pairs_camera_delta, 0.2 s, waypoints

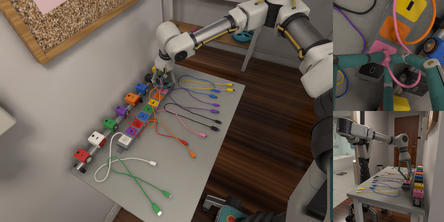R -26 -120 894, -12 49 86, -86 -49 16, 1, tips 0 -13 196, 1 2 199, -5 2 198. Base. Camera 681, -4 -62 -79

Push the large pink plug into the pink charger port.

position x=+5 y=+9 z=+9 rotation rx=-0.7 ry=-0.2 rz=+0.0 grip=+75 thumb thumb_x=+0 thumb_y=+37 thumb_z=-18 index index_x=-50 index_y=-30 index_z=-39 middle middle_x=+50 middle_y=-28 middle_z=-37 | base forward=+0 left=+1 turn_left=+0.0
